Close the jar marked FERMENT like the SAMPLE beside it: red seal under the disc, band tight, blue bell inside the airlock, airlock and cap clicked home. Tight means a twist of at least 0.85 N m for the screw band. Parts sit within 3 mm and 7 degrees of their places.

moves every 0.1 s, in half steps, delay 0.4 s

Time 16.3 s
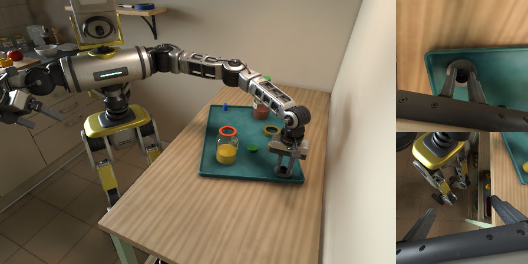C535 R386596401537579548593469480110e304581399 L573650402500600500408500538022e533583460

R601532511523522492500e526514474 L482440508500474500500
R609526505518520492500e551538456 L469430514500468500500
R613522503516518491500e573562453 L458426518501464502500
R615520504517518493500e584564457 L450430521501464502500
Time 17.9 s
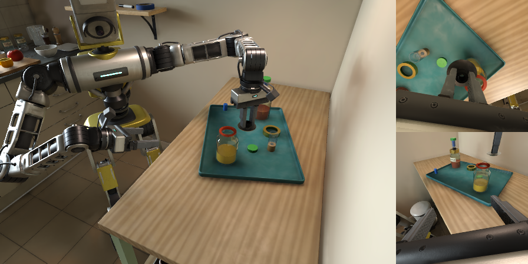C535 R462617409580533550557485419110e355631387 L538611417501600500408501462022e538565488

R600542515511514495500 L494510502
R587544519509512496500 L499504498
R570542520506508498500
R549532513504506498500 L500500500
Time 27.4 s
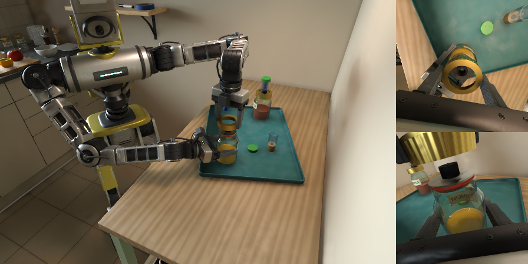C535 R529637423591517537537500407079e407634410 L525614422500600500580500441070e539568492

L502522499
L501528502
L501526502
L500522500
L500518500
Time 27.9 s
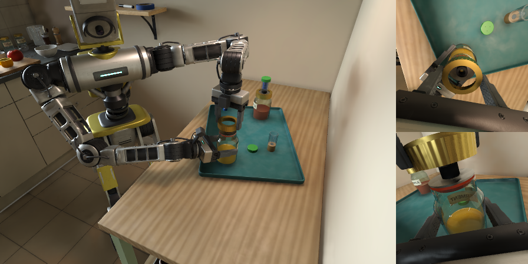C535 R529637423591517537537500407079e407634410 L525615422500600500580500441070e539568492

L500514500
L500508500500508500500
L500504500500546500500
L500502500500586500500
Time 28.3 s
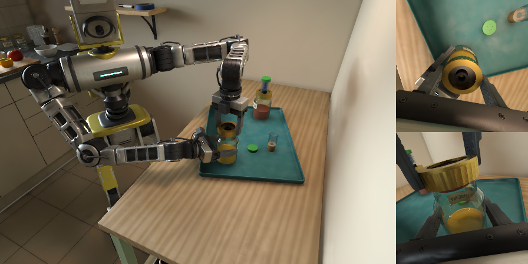C535 R529637423591517537538500407079e407634410 L525621422500600500580500441070e539570493

L500502500500606500500e500500500
L500502500500610500500
L500502500500612500500
L500502500500612500500
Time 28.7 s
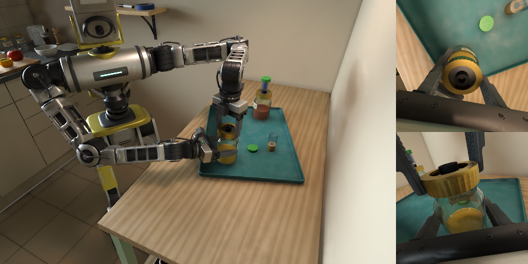C535 R529637423591517537537500407079e407634410 L525622422500600500565500424070e539571493

L500502500500610500500e500500500
L500502500500610500500
L500502500500612500500
L500502500500612500500
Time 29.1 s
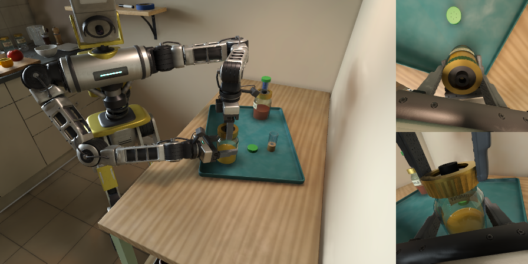C535 R529637423591517537537500407079e407634410 L525622422500600500491500400070e539571492

L501502502500610500500e500498504
L501502502500610500500
L500502500500612500500
L500502500500612500500
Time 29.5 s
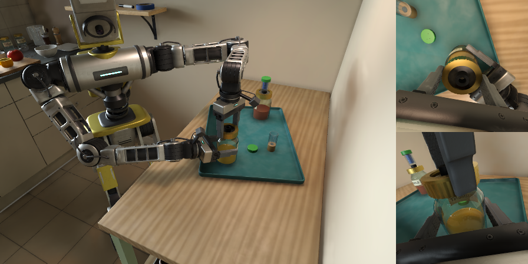C535 R529637423591517537537500407079e407634410 L525622422500600500421500438070e539572493

L500502500500610500500
L501502502500610500500e499498498
L501502502500612500500
L501502502500612500500
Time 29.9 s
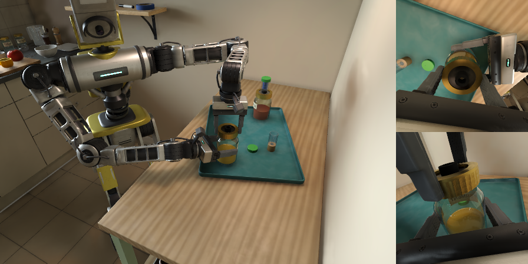C535 R529637423591517537537500407079e407634410 L525622422500600500401500514070e539572493

L500502500500610500500
L502502499500610500500
L502502499500612500500e499494498
L500502500500612500500
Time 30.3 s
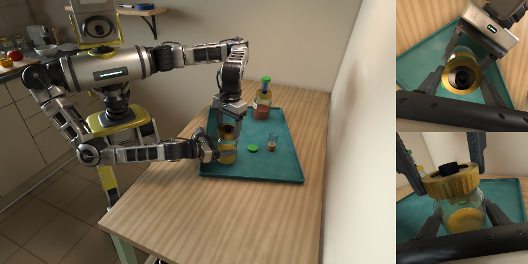C535 R529637423591517537537500407079e407634410 L525623422500600500442500581070e539572493

L500502500499610498500
L500502500500610500500
L502502499500612500500
L500502500500612500500
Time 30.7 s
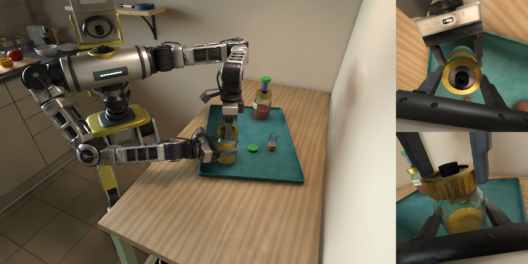C535 R529637423591517537537500407079e407634410 L525623422500600500519500598070e539572493

L500502500500612500500
L500502500500604500500e499496498
L500502500500566500500
hold
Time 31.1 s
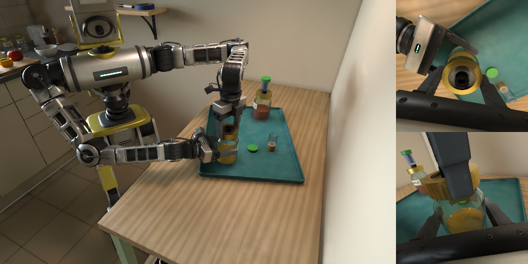C535 R529637423591517537537500407079e407634410 L525623422500600500584500554070e539573492

L502502499500504500500
hold
hold
L500502500500500500517
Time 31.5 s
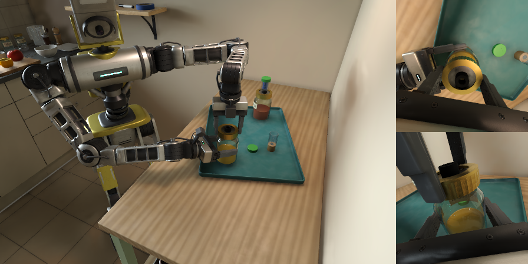C535 R529637423591517537537500407079e407634410 L525623422500600500600500498070e539573492

hold
L500500500
hold
L500498500500492500500
L500500500500456500500
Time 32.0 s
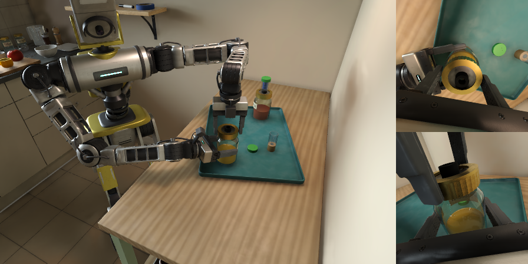C535 R529637423591517537537500407079e407634410 L525623422500600500600500497087e539573492

L500500500500418500500
L500500500500398500500
L500498500500392500500
L500498500500392500500e499494498
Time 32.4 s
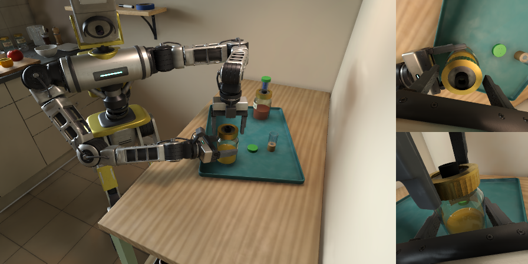C535 R529637423591517537538500407079e407634410 L525623422500600500600500503087e539573492

L500500500500392500500
L500500500499392498500
L500500500500394500500
L500498500500394500500
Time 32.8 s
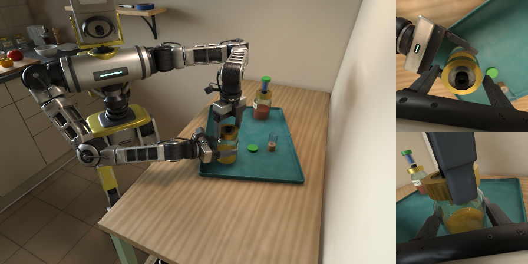C535 R529637423591517537538500407079e407634410 L525623422500600500572500570087e539573492

L500500500500392500500e499494498
L500500500500392500500
L500500500500392500500
L500500500500394500500
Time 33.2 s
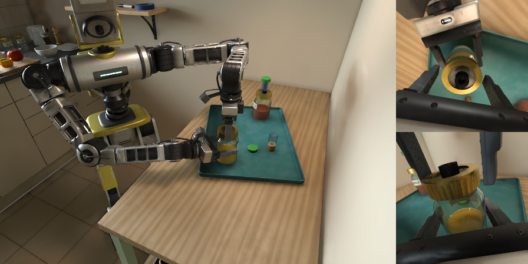C535 R529637423591517537538500407079e407634410 L525623422500600500502500600087e539573492

L500500500500394500500
L500500500500392500500e500494504
L500500500500392500500
L500498500500392500500
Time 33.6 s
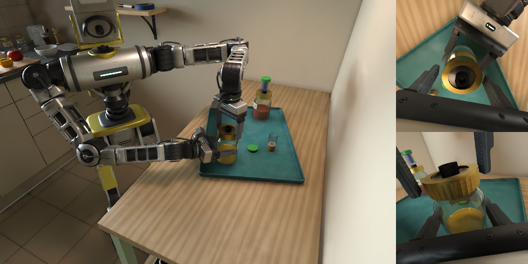C535 R529637423591517537538500407079e407634410 L525623422500600500430500571087e539572492

L500500500500392500500
L500500500500394500500
L500500500500394500500
L500500500500392500500e499494498
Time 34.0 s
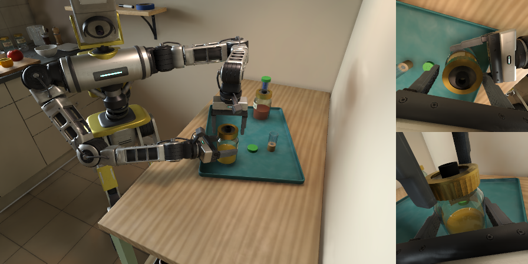C535 R529637423591517537538500407079e407634410 L525623422500600500400500501087e539572493

L500500500500392500500
L500500500500392500500
L500500500500400500500
L500500500500436500500
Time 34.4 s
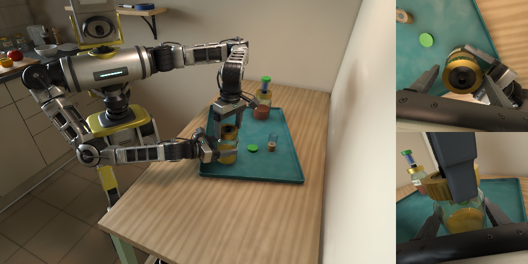C535 R529637423591517537538500407079e407634410 L525623422500600500429500430087e539572493

hold
hold
hold
L500500500500500500460
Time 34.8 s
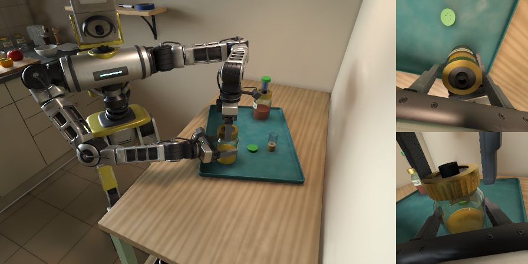C535 R529637423591517537538500407079e407634410 L525623422500600500494500400087e539572493

L500500500500500500460
L500500500500500500460
L500500500500500500490
L500502500500524500490
L500502500500566500490e499496498
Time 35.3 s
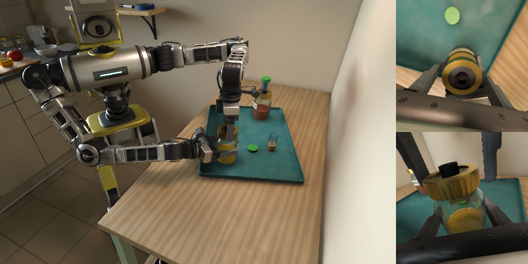C535 R529637423591517537538500407079e407634410 L525623422500600500498500400085e539572493

L500504500500598500500
L500504500500608500500
L500504500500608500500
L501504502500608500500
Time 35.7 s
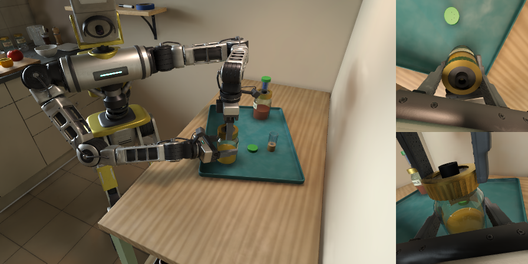C535 R529637423591517537538500407079e407634410 L525623422500600500492500400070e539572493

L501504502499610498500e500498504
L501504502499610498500
L501504502500608500500
L503504501500608500500
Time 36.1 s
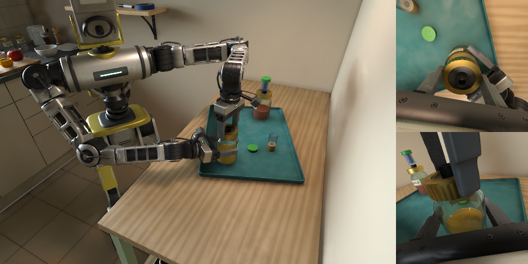C535 R529637423591517537537500407079e407634410 L525623422500600500427500432070e539572492

L501504502499610498500
L501504502499610498500e499498498
L503504501500608500500
L503504501500608500500
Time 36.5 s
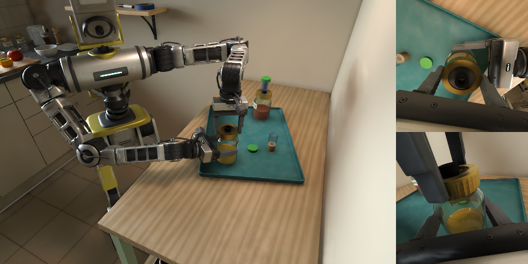C535 R529637423591517537537500407079e407634410 L525623422500600500400500505070e539572493

L503504501499608498500
L503504501499610498500
L503504501500610500500
L503504501500608500500e500498504
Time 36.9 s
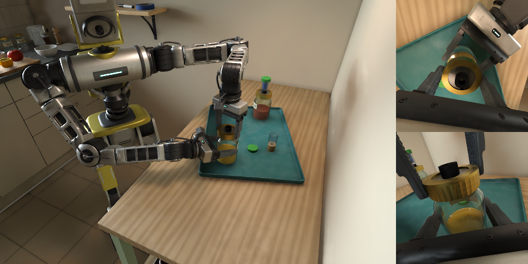C535 R529637423591517537537500407079e407634410 L525623422500600500433500575070e539572492

L502504499500608500500
L502504499500608500500
L502506499500594500500
L502510499500568500500
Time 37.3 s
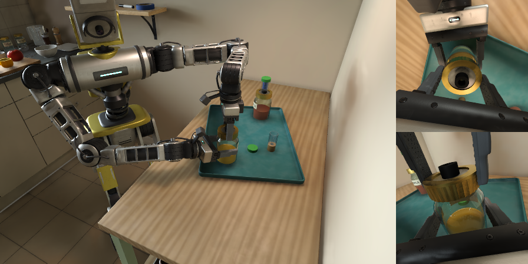C535 R529637423591517537537500407079e407634410 L525623422500600500507500600070e539573492

L500512500498546501500
L498512501
L498512501501518502500
hold
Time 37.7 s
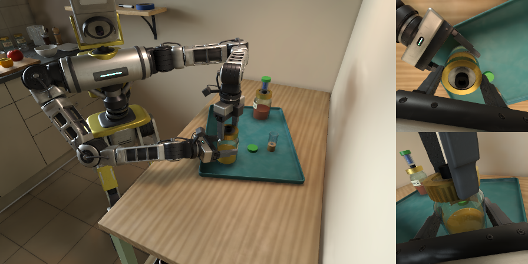C535 R529637423592517535536500407078e407634410 L525623422500600500571499570070e539573492

hold
L498504501503504501500
L498500501502500499517
L498500501500500500500
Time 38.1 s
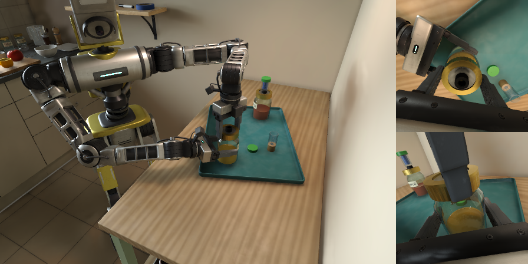C535 R529637423593517533533500406078e407635410 L525624422500600499582500558071e539573493

hold
L500498500
hold
L499492498
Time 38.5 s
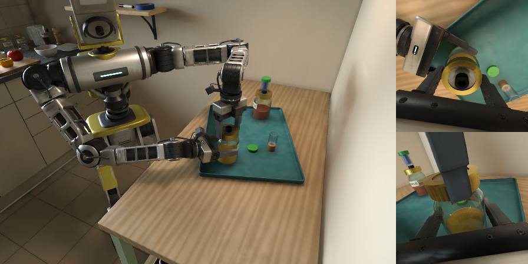C535 R529637423592516535536500407078e407634410 L525624422500600500581500558086e539573493

L500486500
L500476500
L500470504
L500462520500494500500
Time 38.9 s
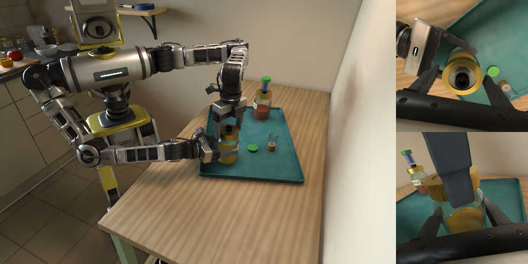C535 R529637423591517537538500407078e407634410 L525624422500600500582500558088e539574493

L503458542500488500497e497486538
L507466571500482500500
L508480595500478500489
L509494605501478502500
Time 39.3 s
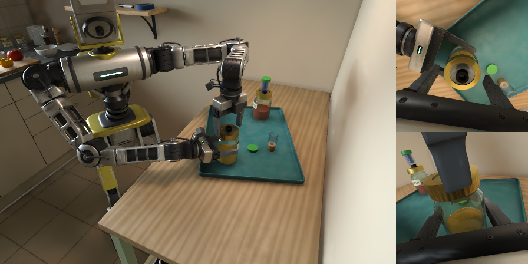C535 R529637423591517537537500407078e407634410 L525619422500600500582500557088e539572493

L508500608503478501485
L508506608502478499500
L509510607500478500487
L509514607500478500500
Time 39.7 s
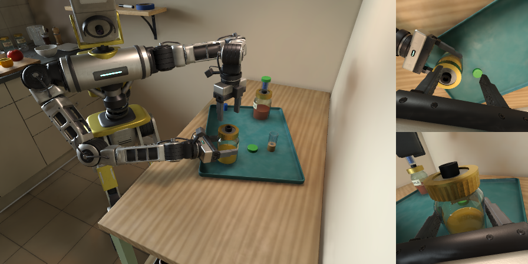C535 R529637423591517537537500407078e407634410 L526612436500600499574500567074e537572506

L509516605501478502494
L507520606503478501500
L509522605502478499500e409502587
L508526603502476499500e396472587
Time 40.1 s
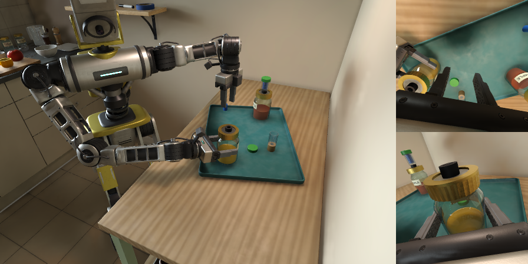C535 R529637423591517537537500407078e407634410 L528613459500600499562500578046e529578528

L508528603502476499500e391458576
L509534601500478500500e394470557
L508542599500478500500e403492542
L508552588500478500500e421506530
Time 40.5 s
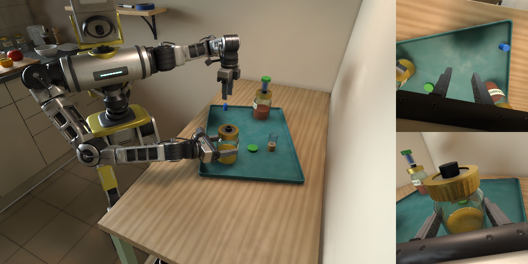C535 R529637423591517537537500407078e407634410 L530617481500600499549501587040e512583548

L507558571500480500500e439508520
Re499500498 L504554544500486500500e465510509
L501542523502490499500e484510503
L501522508
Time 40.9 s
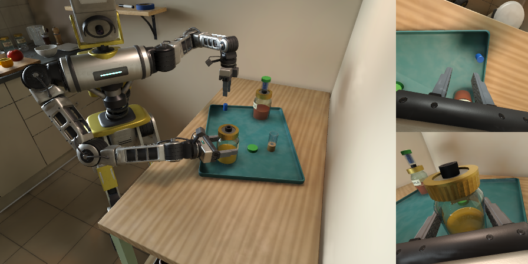C535 R529637423591517537537500407078e407634410 L531624503500600500533500594040e489577561

hold
L499500498
hold
L500502500
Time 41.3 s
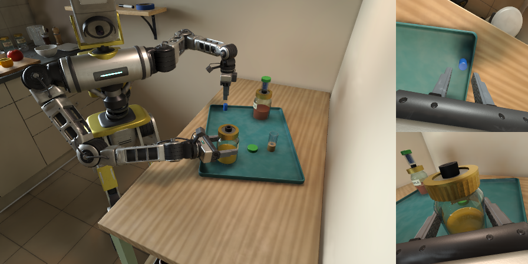C535 R529637423591517537537500407078e407634410 L532635514500600500522500597040e480579564

L500512500
L497524499
L497530499
L499530498
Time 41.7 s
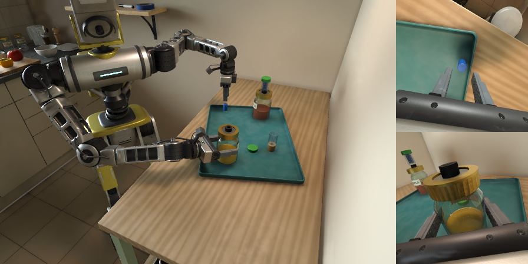C535 R529637423591517537537500407078e407634410 L532636514500600500522500598040e480579564

L500524500
L500518500
L500512500
L500508500
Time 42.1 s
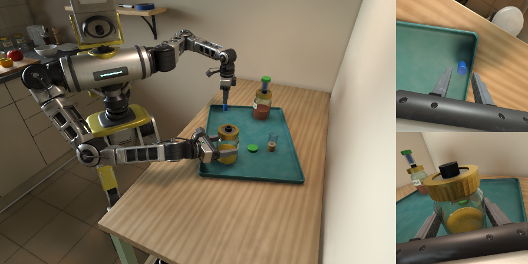C535 R529637423591517537537500407078e407634410 L532641514500600500522500598040e480580564

hold
L500502500
L500502500500500500475e496510502
Le498506501
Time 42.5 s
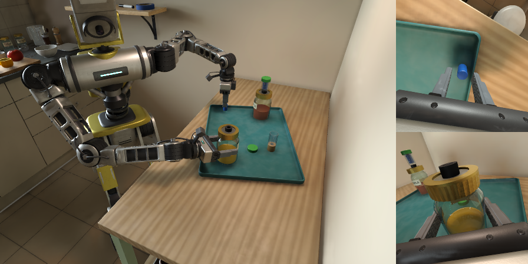C535 R529637423591517537537500407078e407634410 L532645514500600500522500598040e481580564

hold
hold
L500498500
L500496500500500500492
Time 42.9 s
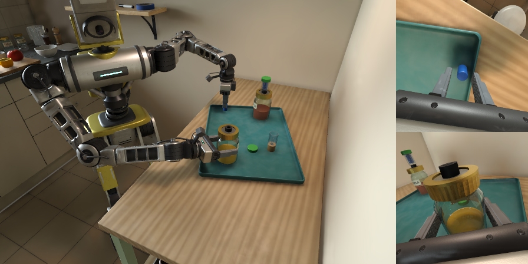C535 R529637423591517537537500407078e407634410 L532646514500600500522500598038e481581564

L500490500
L498478501
L501468497
L509468481e518502497
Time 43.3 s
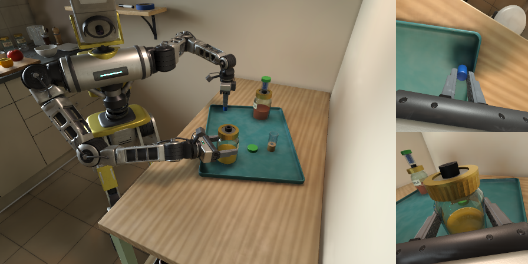C535 R529637423591517537537500407078e407634410 L532646514500600500522500598020e481581564

L518470462500502500500
L529470437500504500500
L539470420500506500500
L543472409500508500500e602498454
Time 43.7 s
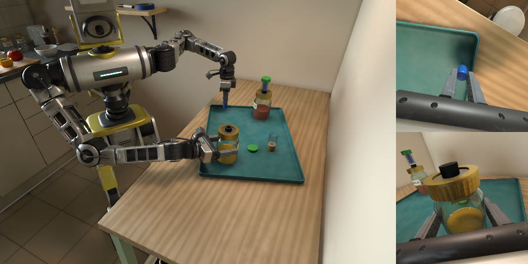C535 R529637423591517537537500407078e407634410 L532641514500600500522500598020e480580564

L544472405500508500500e602504443
L544474405500506500500e595500437
L544474407500506500500e589496429
L546476406500506500500
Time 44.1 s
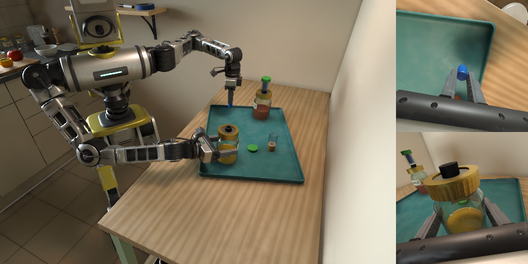C535 R529637423591517537537500407078e407634410 L538635501500600500524500597020e495579559

L546476404499508498500
L544476405497508499500
L544478407497506499500
L546478406500506500500
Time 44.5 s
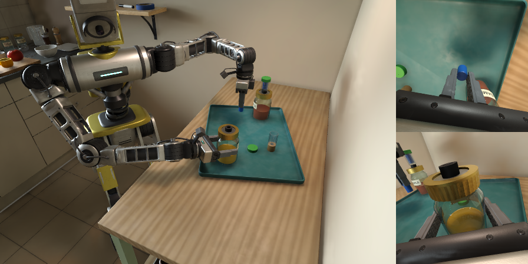C535 R529637423591517537537500407078e407634410 L548629481500600501529500596020e515579545

L546480404500508500500
L544482405499508498500
L542486412499506498500e525488406
Re500500504 L534492428499504498500e517486423
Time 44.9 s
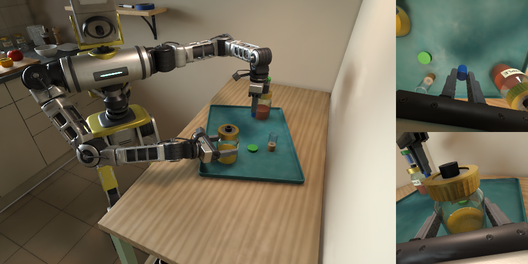C535 R529637423591517537537500407078e407634410 L557624461500600500534500594020e530578527

L525500448499504498500
L515506474
L507508491
hold
